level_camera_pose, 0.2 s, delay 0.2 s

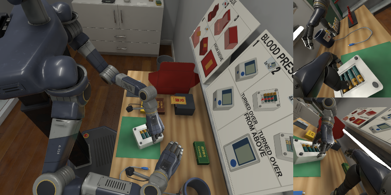R 110 708 253, 22 90 38, 45 -44 78, 96, tips 15 -24 116, 21 118 117, 4 118 118, -12 119 114, -28 113 96. L 50 770 392, 0 100 1, -36 -1 93, 38, tips 16 -10 124, 15 -82 126, 6 -43 74, -10 -40 66, -21 -39 60. Base. Camera 1606, 2 76 65, 100 -3 0
R528677313522590538545456578096t500500500i500500500m500500500r500500500l500500500 L513692348500600501464499593038t500500500i500500500m500500500r500500500l500500500 B500500500

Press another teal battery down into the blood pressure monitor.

Rr500499501l499503497 L509690345500600500465500594036t498498501i500501500m500499499
